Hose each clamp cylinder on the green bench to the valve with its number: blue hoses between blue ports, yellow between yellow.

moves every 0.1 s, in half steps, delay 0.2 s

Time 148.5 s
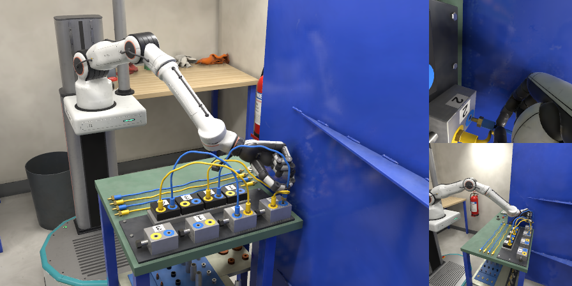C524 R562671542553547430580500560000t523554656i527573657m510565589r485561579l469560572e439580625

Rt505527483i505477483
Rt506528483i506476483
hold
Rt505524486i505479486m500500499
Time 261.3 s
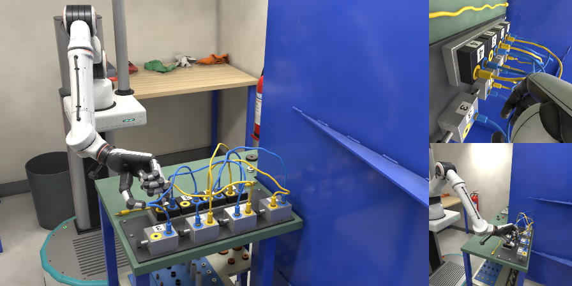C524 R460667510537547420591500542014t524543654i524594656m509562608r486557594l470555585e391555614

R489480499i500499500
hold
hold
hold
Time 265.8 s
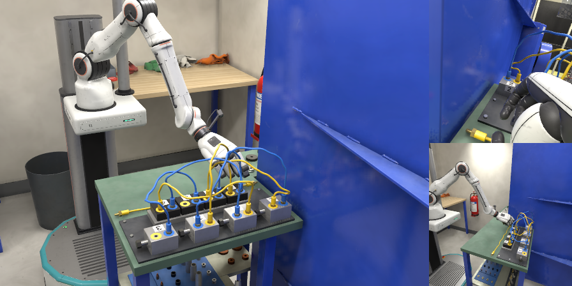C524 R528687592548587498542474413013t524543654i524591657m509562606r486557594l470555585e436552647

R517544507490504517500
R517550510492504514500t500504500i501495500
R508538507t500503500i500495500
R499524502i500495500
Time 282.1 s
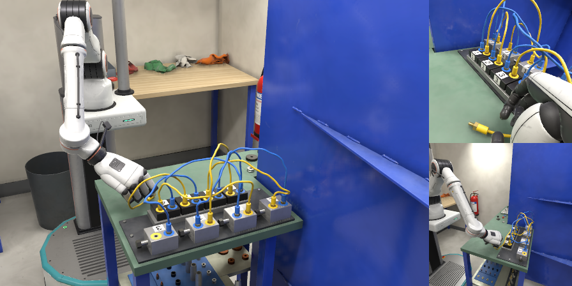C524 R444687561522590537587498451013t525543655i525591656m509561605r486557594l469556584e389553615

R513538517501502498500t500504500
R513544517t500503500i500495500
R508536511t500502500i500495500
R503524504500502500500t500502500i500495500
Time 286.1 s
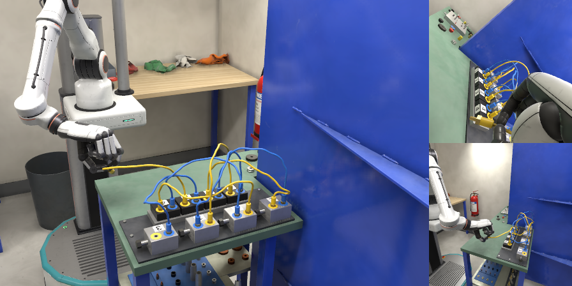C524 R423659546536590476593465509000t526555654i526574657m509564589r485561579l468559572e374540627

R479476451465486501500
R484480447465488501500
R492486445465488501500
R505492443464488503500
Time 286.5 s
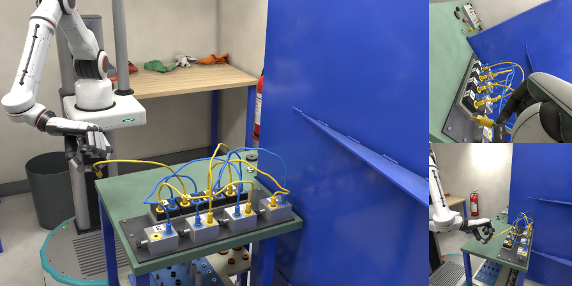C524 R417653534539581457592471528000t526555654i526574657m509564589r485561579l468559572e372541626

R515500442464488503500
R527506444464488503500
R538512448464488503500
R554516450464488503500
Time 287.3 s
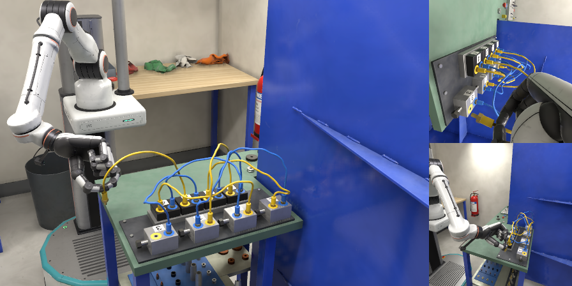C524 R432654507549551429583497556000t526555654i526574657m509564589r485561579l468559572e375553614

R604526478
R595532482
R583536487
R562534491
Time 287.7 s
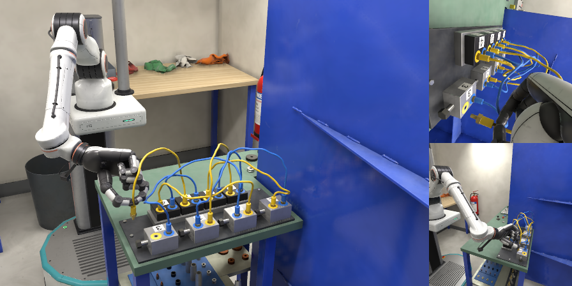C524 R453660500550547427582500557000t526555654i526574657m509564589r485561579l468559572e385562608

R541528496
R523516499
R506506501
Rt502521488i505479485m500500499r500501499
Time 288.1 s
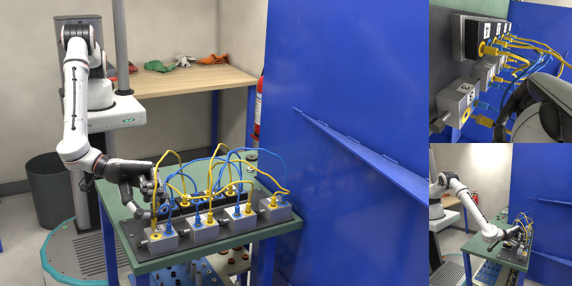C524 R465668497550547427583500556000t526555654i526574657m509564589r485561579l468559572e392570605

Rt501517491i504483488m500501498r500502497l500501498
R501498503t500512494i503486492
Ri503487492r500500499l501500500
Rm500499501r500499501
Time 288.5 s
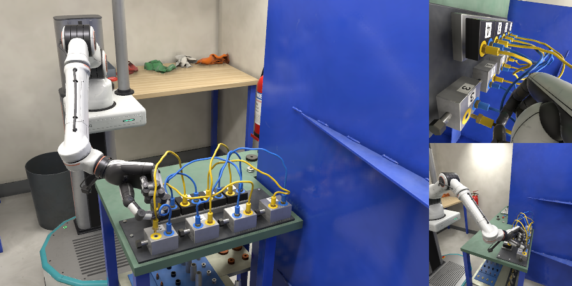C524 R466668497550547427583500556000t526555654i526574657m509565588r485562578l468560571e393570604

hold
Rl501500501
Rm500500501
hold
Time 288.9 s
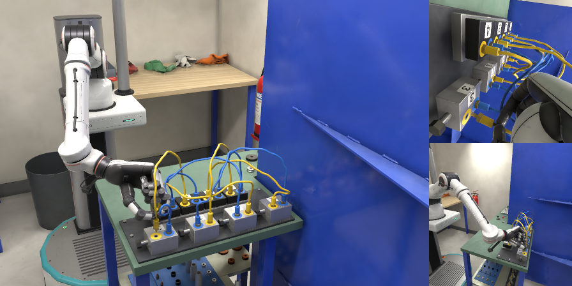C524 R466668497550547427583500556000t526555655i526574658m509564588r486561578l469560571e393570604

R500498500
R500500496
R500502491
R499504490
R498504495
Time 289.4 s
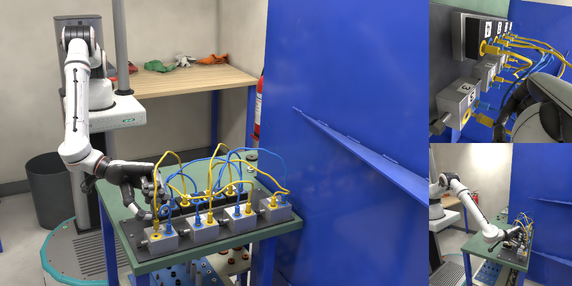C524 R466668497550547427583500556000t526555655i526574658m509564588r486561579l469560571e393571604

R498502499
hold
hold
hold
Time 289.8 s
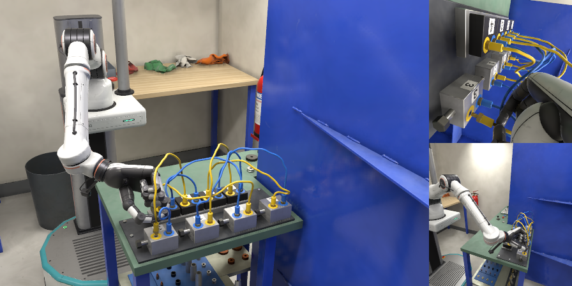C524 R466669495550547427583500556000t526555655i526574658m509564588r486561579l469560571e393573603

hold
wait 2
R501504503
R501508503
R498510503
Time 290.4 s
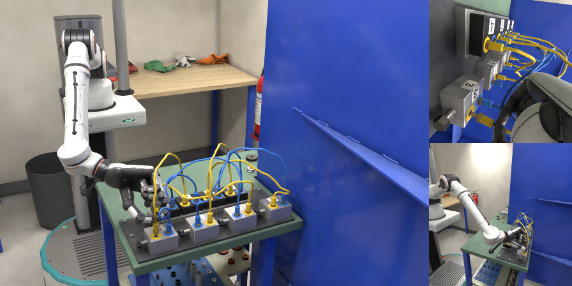C524 R466669495550547427583500556000t526555655i526574658m509564588r486561579l469560571e393573603

R498506503
R498504503
R500504504t501515493i504484490
R499506506t501517491i504482488
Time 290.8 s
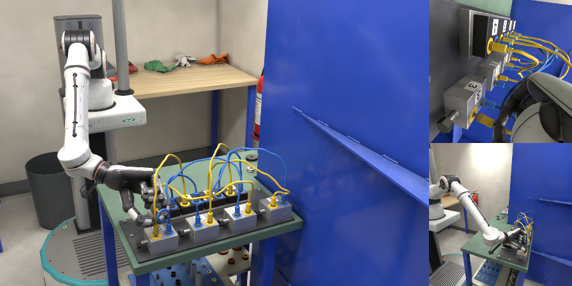C524 R466671495550547427583500556000t526555655i526574658m509564588r486561579l469560571e393574603

R498506508t502520489i505480486
R497506510t502522488i505478484
R497508510t503524486i506476482
Rt503525485i506475481
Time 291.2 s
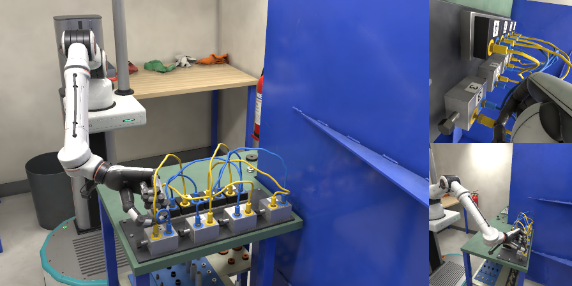C524 R466671496550547427583500556000t526555655i526574658m509564588r486561579l469560571e393574603

R498506503
Ri506475482
hold
R500508504
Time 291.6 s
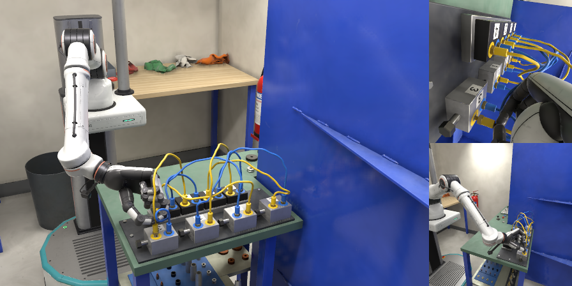C524 R465672497550547427583500556000t526556654i526574657m509564588r486561579l469560571e393573603

R500516504
R500524504
R501526503
R500530504
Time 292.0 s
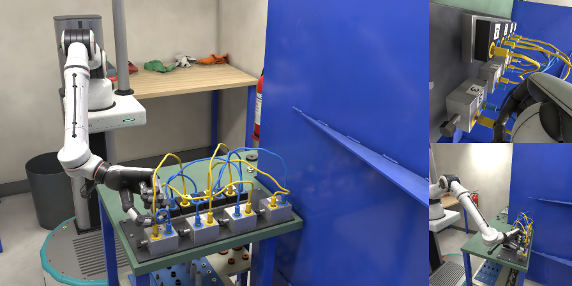C524 R465673497550547427583500556000t526556654i526574657m509564588r486561579l469560571e393574603

R499534506
R499532506
hold
hold
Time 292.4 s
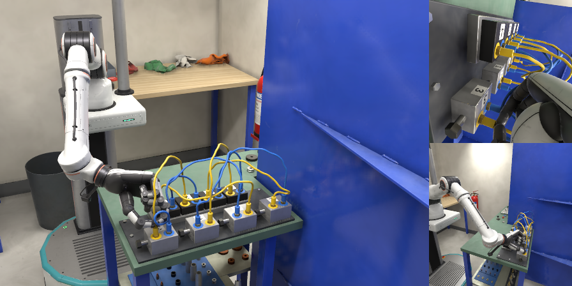C524 R465674497550546427583500556000t526556654i526574657m509564588r486561579l469560571e393575602

R500516504
R499504506
R500496504
R500492504
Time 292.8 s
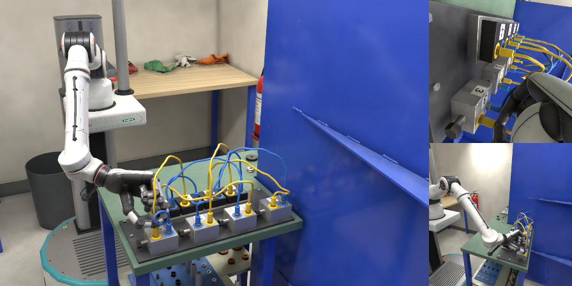C524 R465674497550547427583500556000t526556654i526574657m509564588r486561579l469560571e393575602

hold
R499496502
Rt502521488i505478485
Rt501517491i504482488m500501498r500501498l500501499
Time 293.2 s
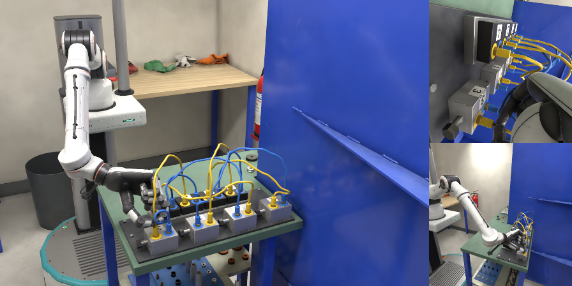C524 R465673497550547427583500556000t526556654i526574657m509564588r486561579l469560571e393574603

Rt501515493i504484490
R499500502t500509495i502492493m500499502r500499502l501499502
Rt499497498i500506497m500497510r500498506l502495506
Rt499489500i499515499m500497513r500495515l502495513
R501500503t499487501i498515500
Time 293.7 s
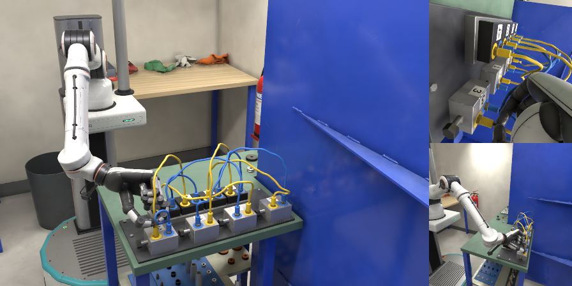C524 R465673497550547427583500556000t526555654i526575658m509564588r486561579l469560572e393574603

R497500505i498514501
R495498509i498509500m500500503r500500503l500500502
R486492520t500499500i499506500m500500503l500500501
R477488533m499500505
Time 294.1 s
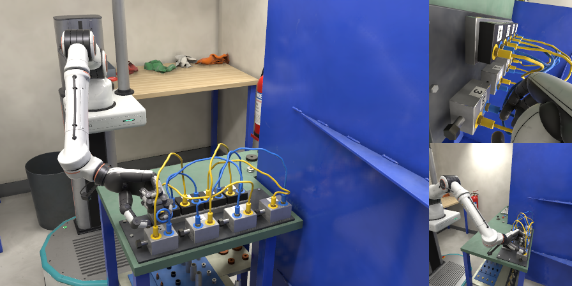C524 R465674498550547427583500556013t524543655i525591656m509562600r486557593l470555584e393574603

R459484536t500501500
R445478533i500500501
R428464526i500499501
R419448521i500498501
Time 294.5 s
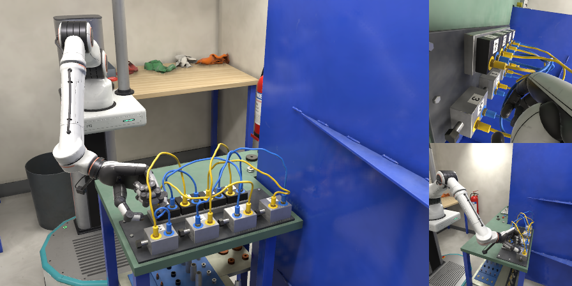C524 R458671504549547427583500556015t524542655i524595656m508561605r486557594l470555585e390568605

R417434522i500496500
R422428529
R428426542
R437430551
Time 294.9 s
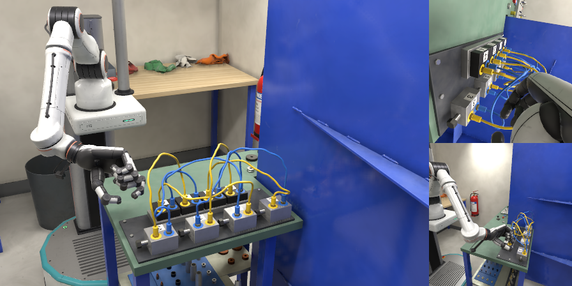C524 R444662508550546427583500556014t524543655i524594657m508561605r486557594l470555585e382557611

R444440558
R454450557
R466464548
R477476537
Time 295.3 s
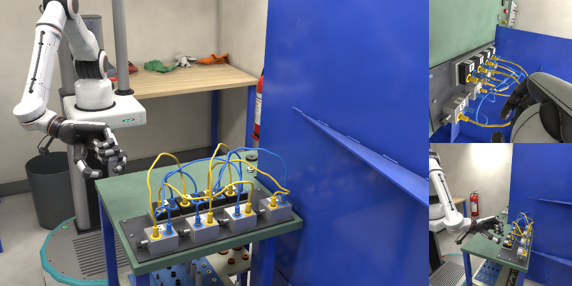C524 R428646520550547427583500556013t524543655i524592657m508561605r486557594l470555585e375544622

R487488518
hold
hold
hold
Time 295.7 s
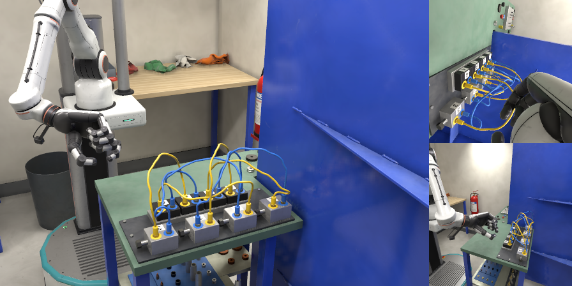C524 R424642527550547427583500556013t524543655i524592657m508561605r486557594l470555585e373538629

R531484534
R565468564502498501500
R583462577503498504500
R582466571503496502500
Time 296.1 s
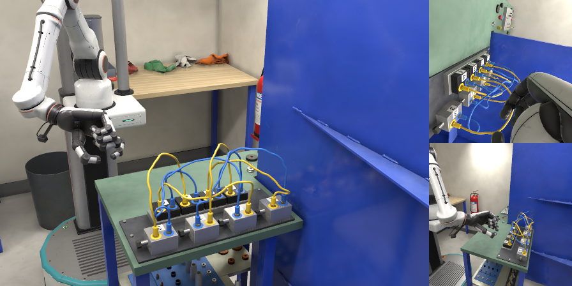C524 R429640531550547427583499556013t524543655i524592657m508561605r486557594l470555585e374537631

R583472568505496503500
R586476563506496501500
R594478562506494501500
R596480558506494501500
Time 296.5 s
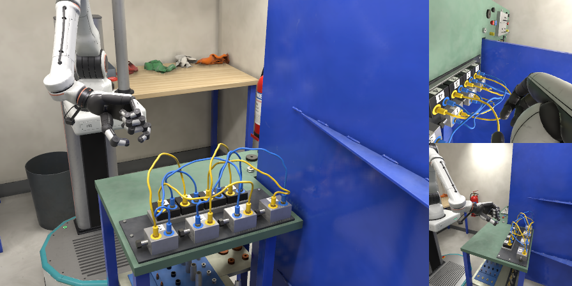C524 R447633545550551429582500558013t524543655i524592657m508561605r486557594l470555585e381529645

R596484554505494503500
R597486552505494503500
R600488552506496501500
R599490549506496501500
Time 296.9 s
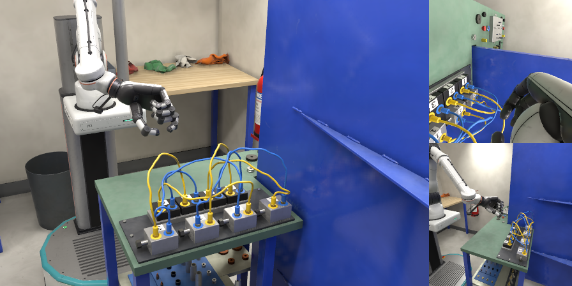C524 R468630557550555433580500560013t524543655i524592657m508561605r486557594l470555585e387525653

R601492545505496503500
R602492544503496502500
R602494544503496502500
R603494542503498502500
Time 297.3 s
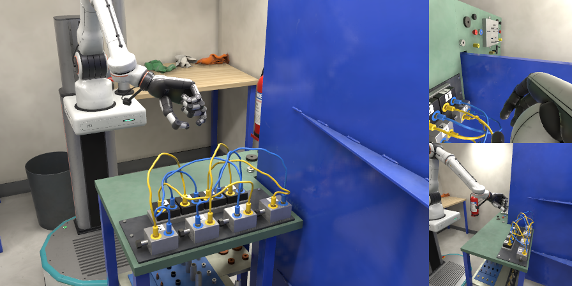C524 R487629566549559436579500561013t524543655i524592657m508561605r486557594l470555585e392525657

R606494537
R605496529503498499500
R608500517
R607504501
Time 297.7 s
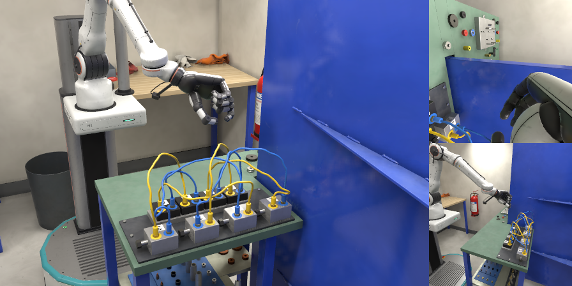C524 R513629576548562438579501561013t524543655i524592657m508561605r486557594l470555585e400526657

R597514474500496496500
R586522450
R571538435
R560554430497500496500
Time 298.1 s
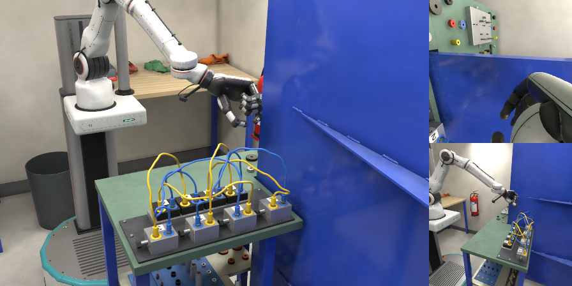C524 R535631573548563439578500562013t524543655i524592657m508561605r486557594l470555585e413533651

R544576442
R533590459
R524602465499500497500
R519602467
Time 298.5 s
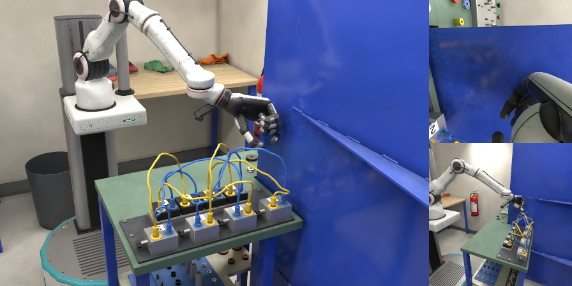C524 R548645561549563439578500562013t524543655i524592657m508561605r486557594l470555585e426548639

R513588468
R510570469
R510550471
R506532478
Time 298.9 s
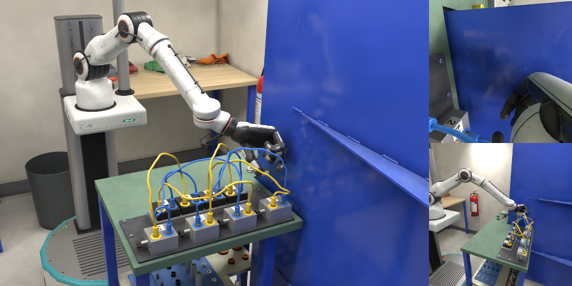C524 R553665554549563439578500562013t524543655i524592657m508561605r486557594l470555585e434563631

R501516487
R497504494
hold
hold
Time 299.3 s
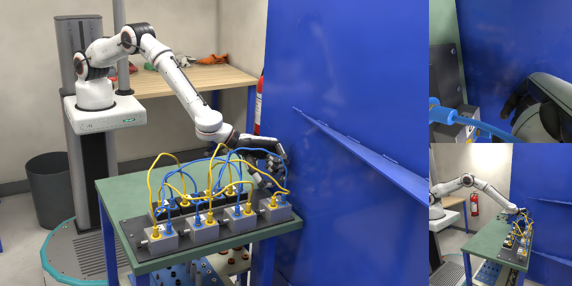C524 R554672550549562439578500562013t524543655i524592657m508561605r486557594l470555585e436572627

hold
hold
hold
R496496500
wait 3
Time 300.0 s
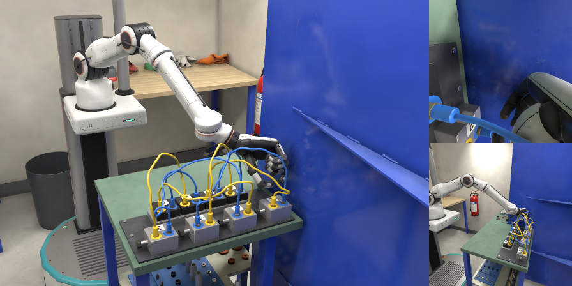C524 R554672550549562439578500562013t524543655i524592657m508561605r486557594l470555585e436572627

R512506486t500501500i501496499
R527512472t500503500i501494500
R528514470
R522508478t500503500i500495500
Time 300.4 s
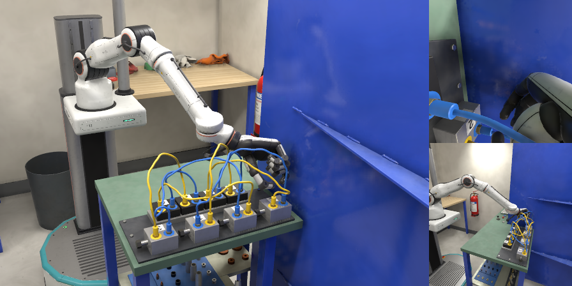C524 R556672548549562439578500562012t524543655i525590657m508561605r486557594l470555585e437574626

R515502486498502499500t500503500i500494500
R508500493i500495500
Rt499499500i500494499
Rt499498500i501494499
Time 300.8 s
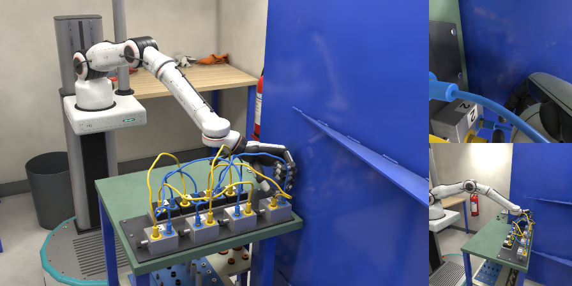C524 R560675543549562439578500562005t525546654i525584657m508561605r486557594l470555585e439583624

R503498499i501494500
Ri501495500
Ri500495500
Rt499503500i500499499
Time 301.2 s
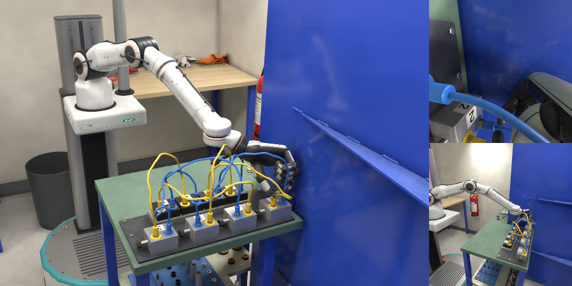C524 R561674543548562438579500561004t526544654i526577657m509561605r486557594l470555585e439583624

Rt499510498i501493496m500501498r500500498l501500498
Rt500519494i503485491m500500496r500500496l501501496
Rt502526489i505479486m500500495r500500496
Rt499501501i500500501m500500503r500500502l500500502
